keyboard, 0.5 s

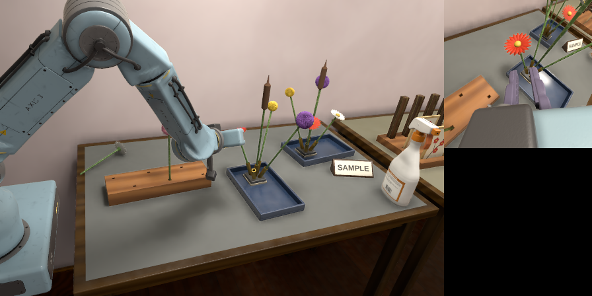R 42 452 831, 42 37 83, 88 -37 -29, 18. Base. Camera 628, 3 50 87, 100 -7 0

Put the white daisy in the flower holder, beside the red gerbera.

> a62 r51 w3 k16 e9 j7
